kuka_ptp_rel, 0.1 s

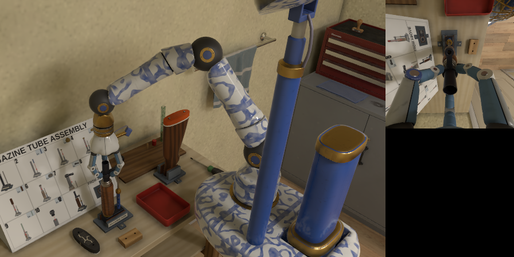R joints -14 33 38 96 -23 58 -89, 415 321 224, -1 1 -100, -86 52 1, 26, tips 0 -21 146, 19 11 146, -18 10 146. Torso joints 569. Base. Camera -488 926 1095, 56 -62 -54, -71 -70 7

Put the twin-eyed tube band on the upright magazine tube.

PTP_REL {A1 -0.07, A2 0.12, A3 -0.05, A4 -0.03, A5 -0.07, A6 -0.07, A7 0.05}
GRIP(11.6)
